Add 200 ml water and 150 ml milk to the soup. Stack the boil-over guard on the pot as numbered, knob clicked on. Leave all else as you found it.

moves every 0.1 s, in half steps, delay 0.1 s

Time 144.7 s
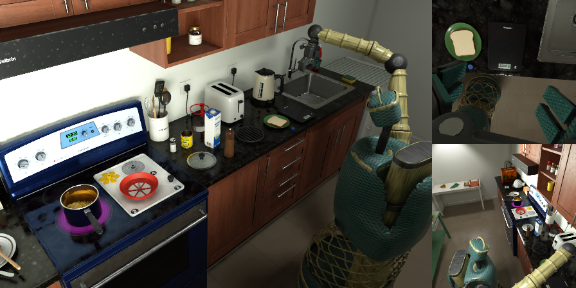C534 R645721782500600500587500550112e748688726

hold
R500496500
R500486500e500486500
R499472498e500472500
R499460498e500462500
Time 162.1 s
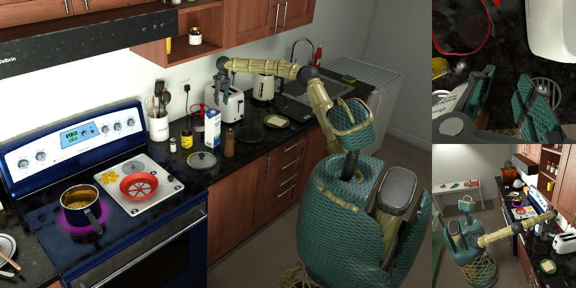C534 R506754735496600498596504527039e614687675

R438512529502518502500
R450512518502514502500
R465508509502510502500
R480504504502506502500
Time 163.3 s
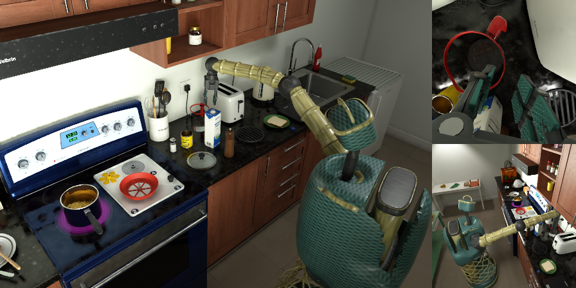C534 R492758742495600499599505513039e592700672

R494514500500502500500
R492520499500504500500
R490526501500504500494
R492532501
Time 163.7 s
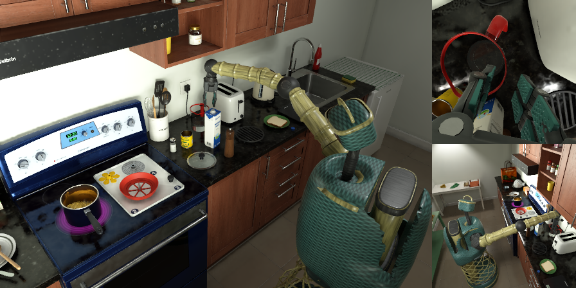C534 R490762742495600499599505511039e591701672

R494536500
R498534498
R500532498
R500530498
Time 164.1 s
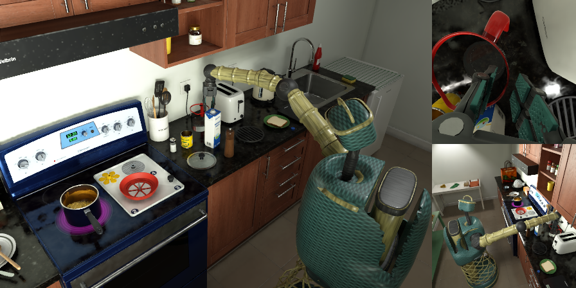C534 R489769742495600499599505510033e590704673

R500526498
R500520500e507510509
R500516500
R502512500
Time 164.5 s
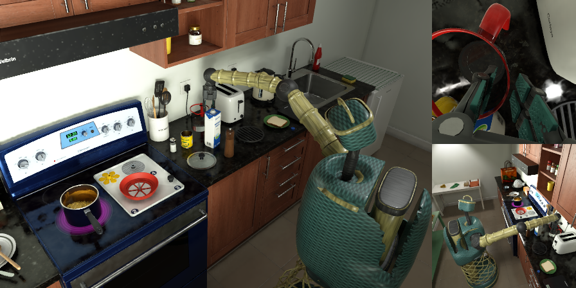C534 R489775742495600499599505510033e590706674

R500506498
hold
hold
R500498498500500500466
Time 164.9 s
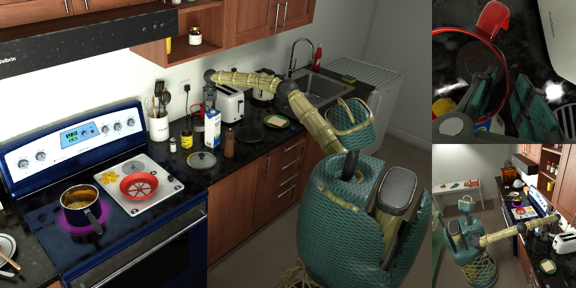C534 R489776742495600499599505510033e591706675

hold
hold
hold
hold
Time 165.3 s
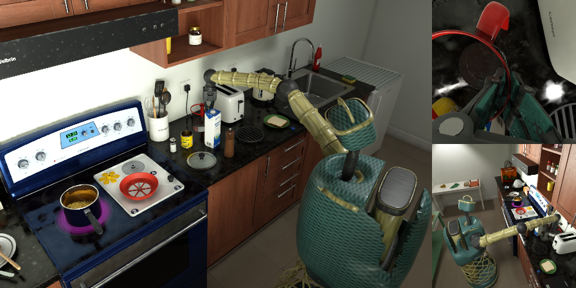C534 R489776742495600499599505510009e591706675

hold
hold
hold
hold
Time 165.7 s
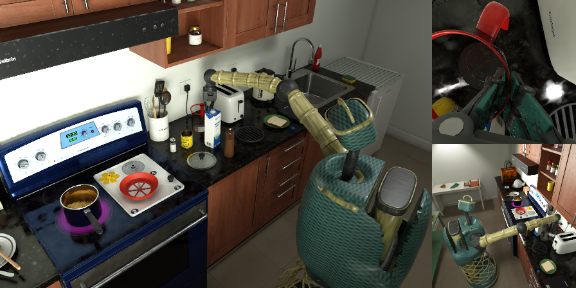C534 R489776742495600499599505510008e591706675

hold
R500498498
hold
hold
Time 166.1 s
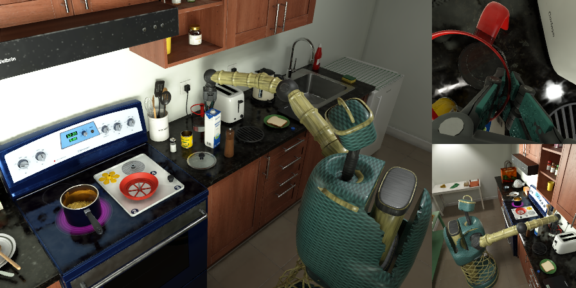C534 R490776742495600499599505510008e591706675

R500494498
R500488498
R500478498
R500468498
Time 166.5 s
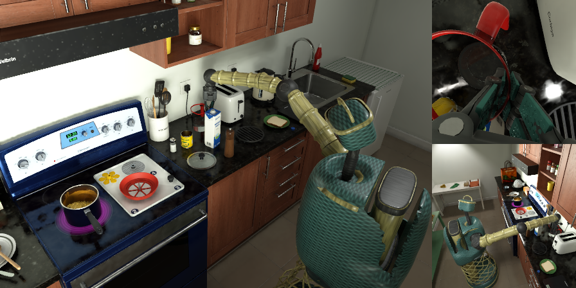C534 R490775742496600499599504511008e591706675

R504458494502494502500
R511450491502486504500
R527454492500476504500
R543466495500468502500
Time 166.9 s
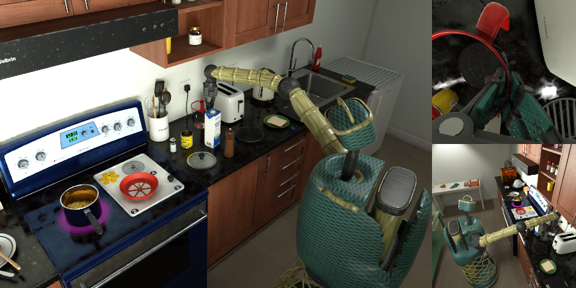C534 R491767741495600499598505518008e592702674

R560476497500462502500
R577476496500458502500e590468527
R591470489500456502500e606466528
R596466483498458502500e613466523
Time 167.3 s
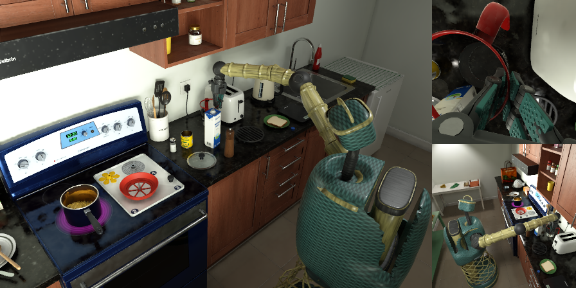C534 R506763741496600498589504546008e607695677

R594460475498468502500e611464515
R591456469500478502500e608466509
R585448461498488502500e602466500
R578440454498496502500e597468496
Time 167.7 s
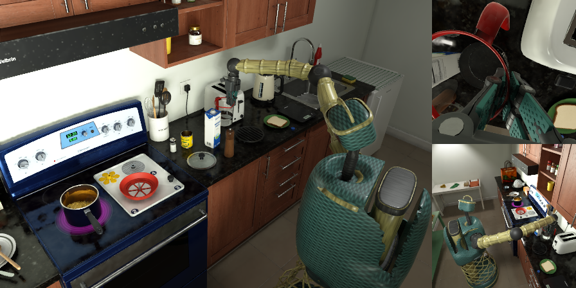C534 R526755735496600498576504565008e631688680

R566434449
R559432442
R547428436
R538426431e554470478
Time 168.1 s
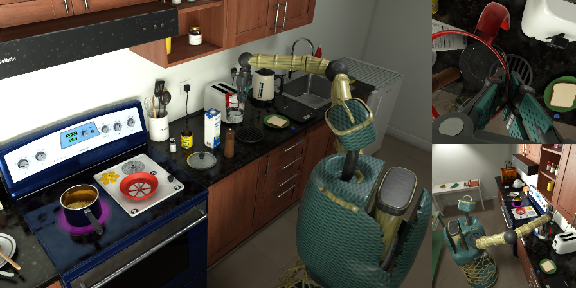C534 R540742724496600498575505566008e650680677

R528426426e544472477
R520430421e536472475
R511434417e526470474
R505440412e520468472
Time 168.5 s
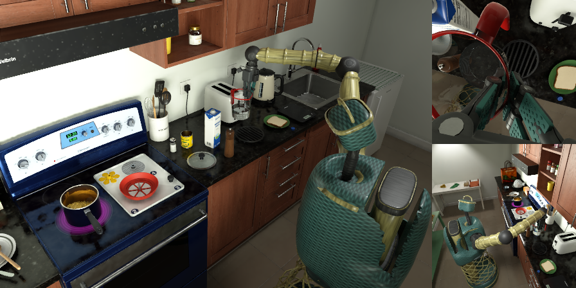C534 R545728708496600497575505566008e661673672

R501448412e514470473
R499458416e512474475
R498468424e510478479
R499478436e507484483
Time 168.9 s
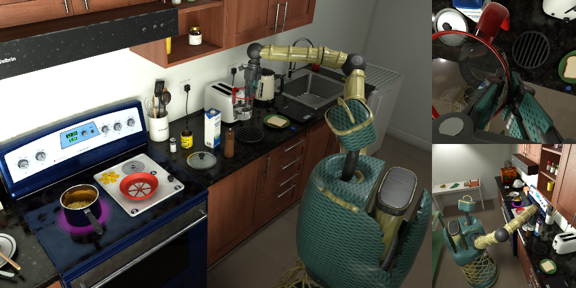C534 R546719690496600498575505566008e665667665

R500482448
R499486458
R500490472
R499492482
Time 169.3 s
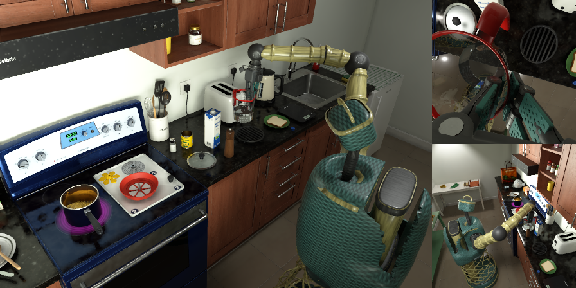C534 R546716679496600497575505565008e666663662

hold
hold
hold
R500496498498500502500 B501500502
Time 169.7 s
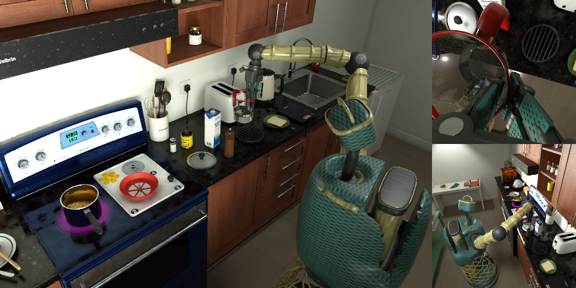C534 R546716678496600497576505565008e666662661

B505500510
B510500522
R492498499 B514500533
R492498497 B519501544
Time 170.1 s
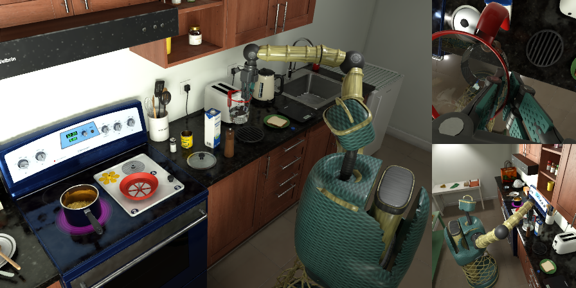C534 R536715676496600497573505569008e660663663

R497496495 B524501554
B527501560
R497498497 B530502567
R499496496 B533502574
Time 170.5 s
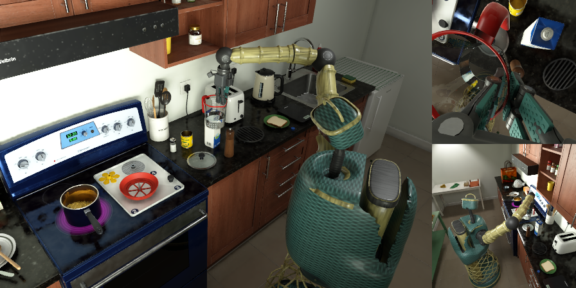C534 R501716662497600496560505580008e628663670

B534502576
B535503577
B535503578
R500494496 B534503574
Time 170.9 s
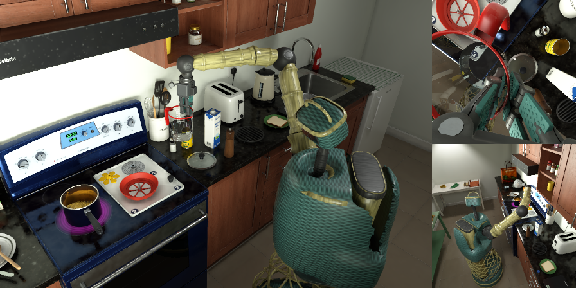C534 R458716632498600495540505592008e580662670

B532502570
B530502565
B527502560
B523502552
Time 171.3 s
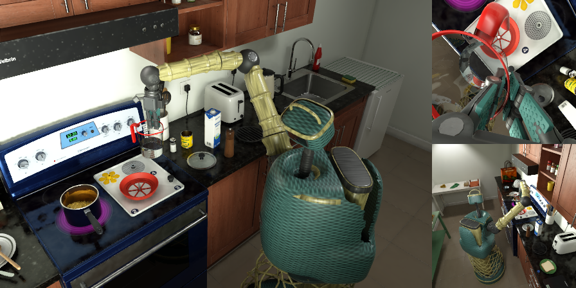C534 R425716599499600495519505598008e535662661

R503494500 B518501541
B514501530
R507492505 B509501520
R504496502 B504501509
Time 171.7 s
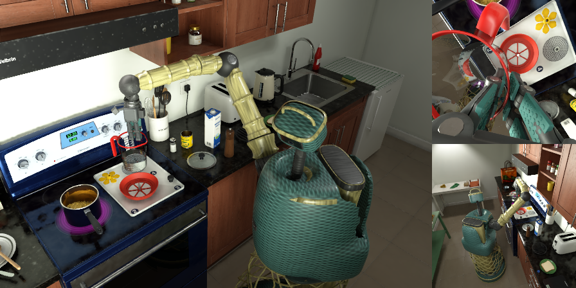C534 R411716577499600495508505600008e510662651

R505496503
hold
hold
hold
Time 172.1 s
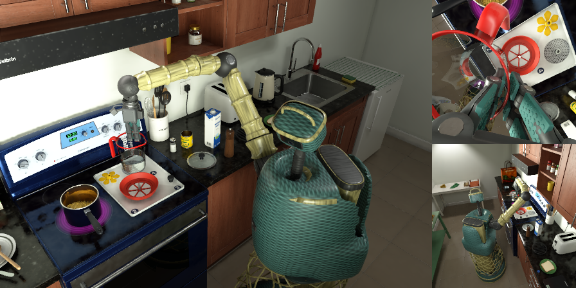C534 R410715577499600495507505600008e508663650

hold
hold
R497496500 B500500500
R487500498
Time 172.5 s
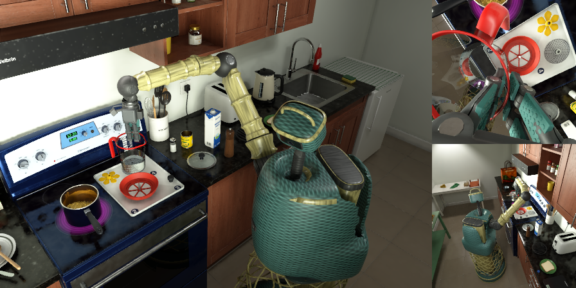C534 R410716577499600495507505600008e508663650

R476504497
R466506497
R452506499
R438510498496500501500e456512477
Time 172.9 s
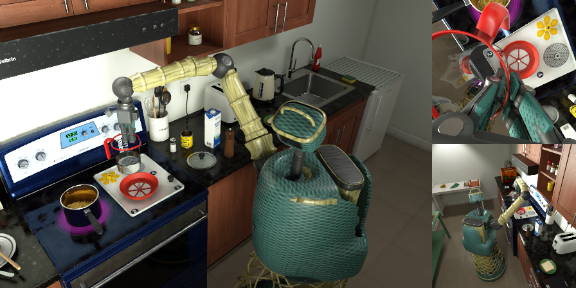C534 R404717577500600495507505600008e504663647

R425512498e447516474
R412514502497500503500e440518467
R402514502498500507500e439518460
R398514500501500510500e440520457
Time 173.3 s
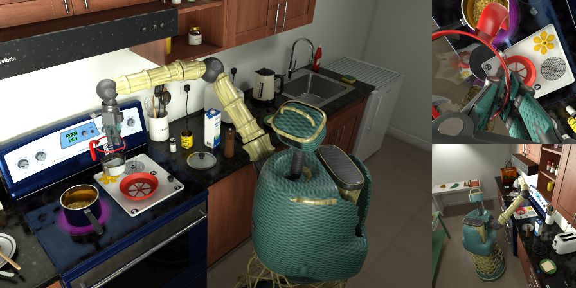C534 R386721577499600493507507599008e493665641

R399510502502500514500e446520462
R406510504503498519500e456518467
R420508505501498517500e465516472
R433504502502500514500e469514476
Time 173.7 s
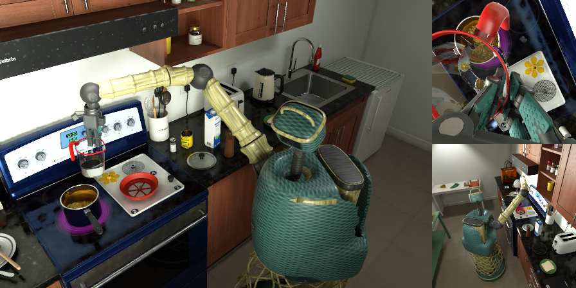C534 R364725578489599496506505600008e481670632

R448502500500500513500
R460502500501500510500
R474498501501500507500
R486498499
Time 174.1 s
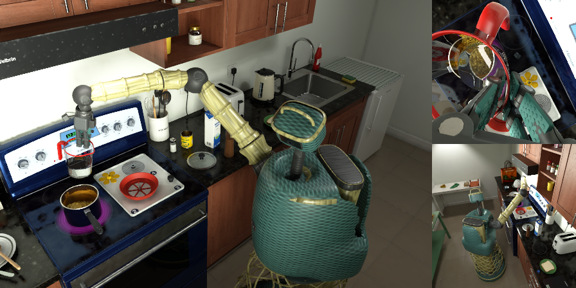C534 R353726579482598498506504600008e475672627

R493496498
R499494498497500503500
hold
hold
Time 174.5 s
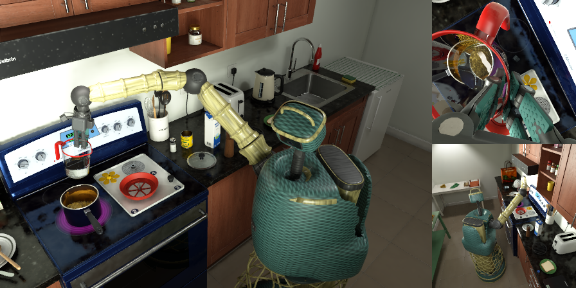C534 R351727579480598498506504600008e474673626

hold
hold
R503494497
hold
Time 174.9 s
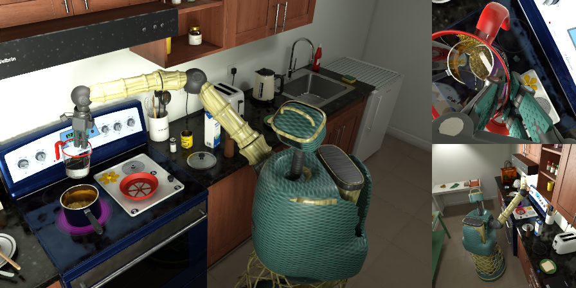C534 R351727579480598498506504600008e474673626

hold
hold
R497496497500500503500
R489498496501500504500
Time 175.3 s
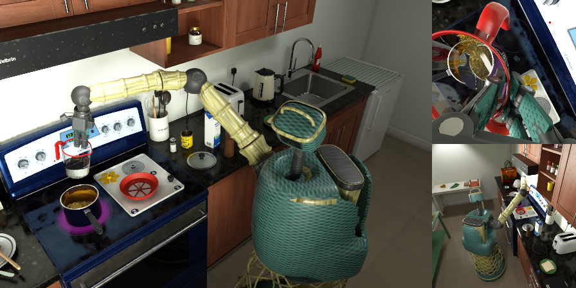C534 R351727579480598498506504600008e474673626

R478504495501500507500
R466508495501500510500
R454510495502500512500
R444512493503498513500e469522476
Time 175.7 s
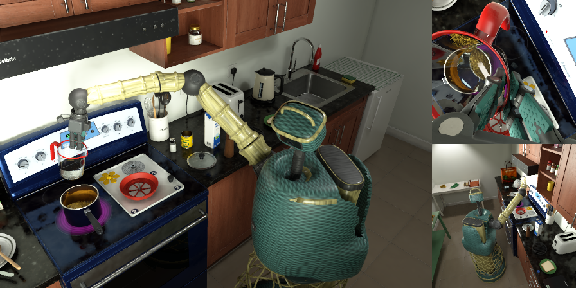C534 R345729578475597500506502600008e472673623

R434518491503498516500e467524473
R429528487504500520500e465524472
R438544479504500523500
R456558470505498522500
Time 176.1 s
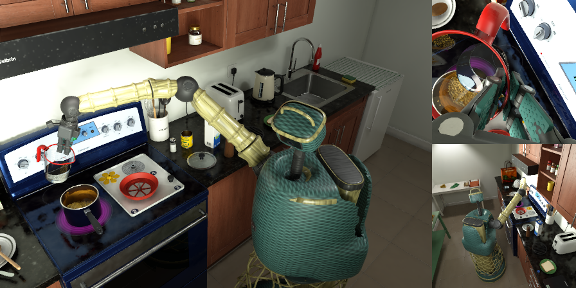C534 R330735576463593504506498600008e465678617

R483564465504498517500
R504562462503500516500e503492492
R513554476504500523500e513480497
R515544490506500529500e523468493
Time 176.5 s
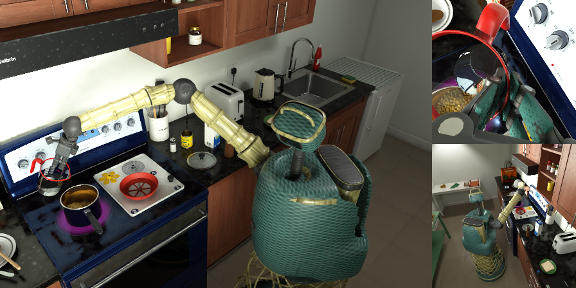C534 R326750569451587508507495600008e463679613

R516522494508498530500e531456481
R516498494509498532500e535446464
R519484494509500529500e536446453
R519486494508500528500e534450442
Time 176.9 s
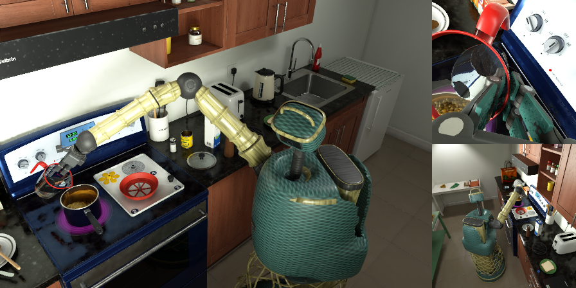C534 R328754569432572513508490599008e469670608

R516490497506500526500e529456436
R513494497505500522500
R513496497504500517500
R512496498505500515500
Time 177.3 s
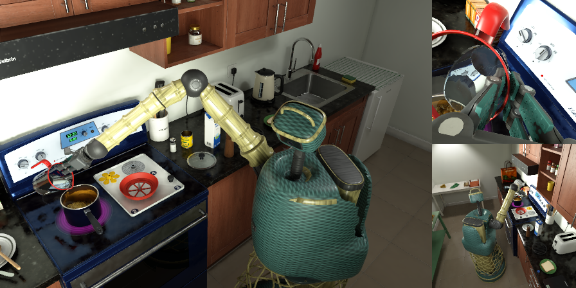C534 R331753568420558517510486598008e475661595

R509496498503500513500
R506496498501500510500
R505496496501500507500
R506494498501500507500e502498496
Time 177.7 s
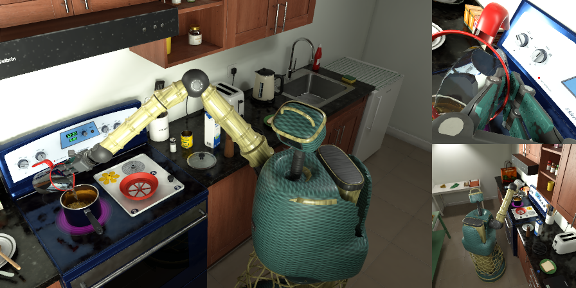C534 R332753568416552518512484598008e476659591

R506494498501500507500e502498499
R506494498501500507500e498502507
R504496499501500507500e498502510
R504496499501500507500e498504513
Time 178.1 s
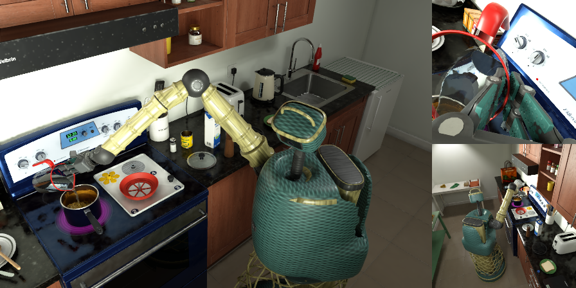C534 R333753567414548519512483598008e477659590

R503494497501500507500
R506496498501500507500
R504496499499500508500
R504496499501500507500
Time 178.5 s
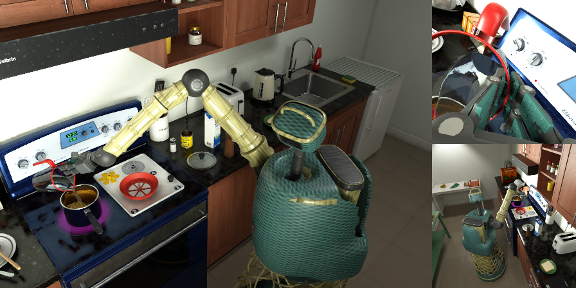C534 R334753567413544520513482598008e476659592

R504496499501500507500
R505496496501500507500
R505496496501500507500
R506496498501500507500
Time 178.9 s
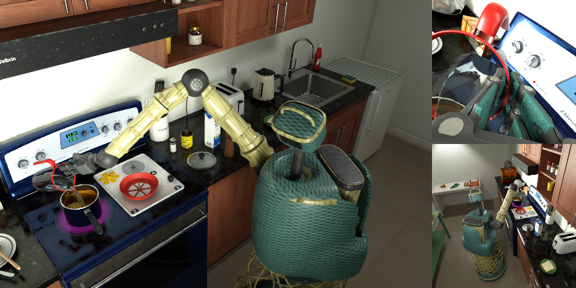C534 R334752567411540520514482597008e476660594

R506496498501498507500
R504496499
R503496500500500506500
hold
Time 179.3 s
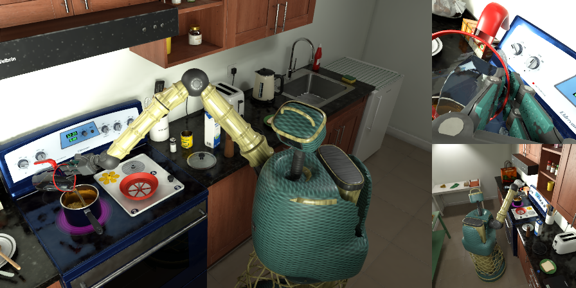C534 R335752566409537520514481597008e476660595

R504498499501500504500
R504496499
hold
hold
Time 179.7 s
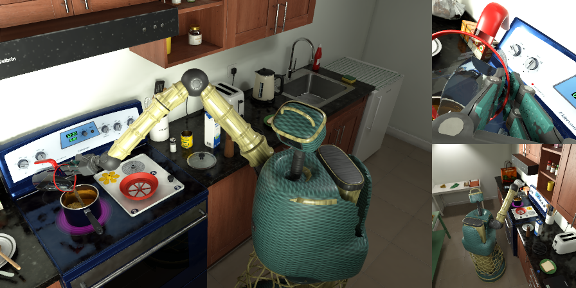C534 R335752566409535520514480597008e476660596

R499498498497500500500
R496498501496500495500
R493500504495502488500
R490500503494502481500
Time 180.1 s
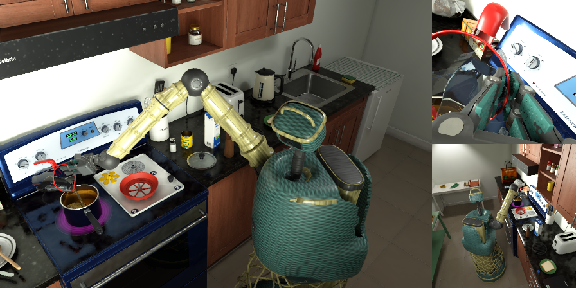C534 R334752567410539520513482597008e476660595

R488498502493500477500
R486496502491500477500e500498484
R486494502489500478500e490510516
R487496506490500479500e484520543
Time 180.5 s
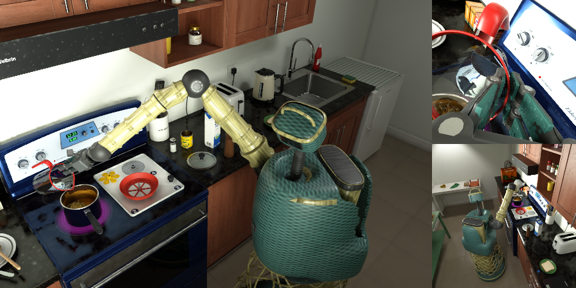C534 R331753567420557518511485598008e476659589

R490498503493500482500e481524548
R493498501494500487500e481522540
R496498498495500491500
R499498498496500495500
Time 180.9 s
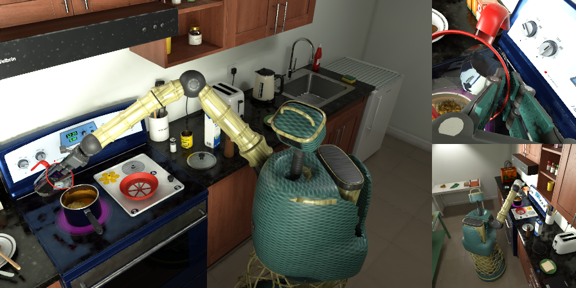C534 R329753568429569515509488599008e473663599

hold
hold
hold
hold
